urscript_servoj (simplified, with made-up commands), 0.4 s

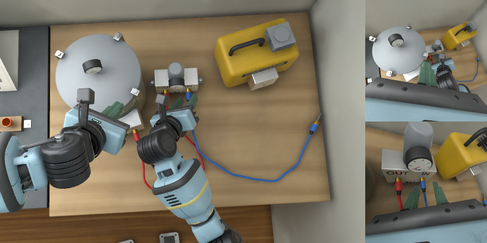R joints 24 8 -20 100 151 82 13, 527 -279 85, 61 -47 -64, -11 -85 51, 34. L joints 110 6 -97 97 64 -63 -114, 485 -118 313, 52 -35 -78, -55 -83 0, 0. Torso joints 509. Base. Camera 298 -225 1090, 17 -3 -98, -19 -98 0
right: servoj([0.4227, 0.1470, -0.3515, 1.7455, 2.6436, 1.4392, 0.2267])
right: rq_move(175)
left: servoj([1.9154, 0.1131, -1.6906, 1.6877, 1.1156, -1.1061, -1.9856])
left: rq_move(255)
set_torso([0.509])
set_base([0.000, 0.000, 0.0000])

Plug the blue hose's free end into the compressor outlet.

right: servoj([0.3088, 0.1070, -0.2745, 1.9691, 2.6715, 1.5041, 0.1415])
left: servoj([1.9168, 0.1126, -1.6901, 1.6877, 1.1158, -1.1071, -1.9854])
set_base([0.000, 0.000, 0.0003])
